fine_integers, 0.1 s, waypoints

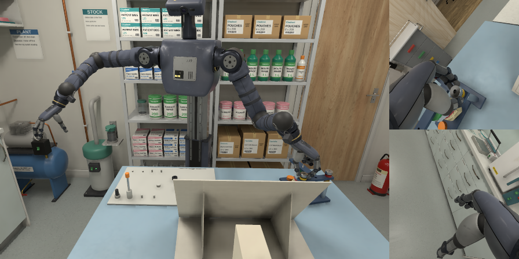R 475 -541 185, 0 0 -100, 91 -42 0, 96, tips 15 -12 123, 21 106 124, 4 106 125, -13 107 122, -28 104 102. L 363 583 140, 0 0 -100, 0 -100 0, 20, tips 16 -29 124, 24 -64 125, 6 -64 125, -10 -40 61, -21 -40 55. Base. Camera 1217 436 615, -88 -31 -37, -33 94 1
47515,-54110,18502,26489,16855,9,9600,1496,-1198,12308,2111,10566,12423,396,10620,12530,-1254,10670,12162,-2815,10437,10222,36284,58284,13978,31408,-13,-27,1963,1581,-2925,12377,2367,-6365,12459,609,-6412,12471,-981,-4002,6058,-2104,-3957,5478,0,0,0

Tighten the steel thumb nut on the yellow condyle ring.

47478,-54080,18532,26511,16865,97,9600,1493,-1193,12310,2112,10562,12425,393,10616,12531,-1256,10666,12164,-2816,10434,10224,36218,58472,13978,30863,-5844,-47,443,1571,-4508,11934,2279,-5897,12338,591,-5837,12250,-983,-4057,5784,-2102,-4015,5275,9,33,-2
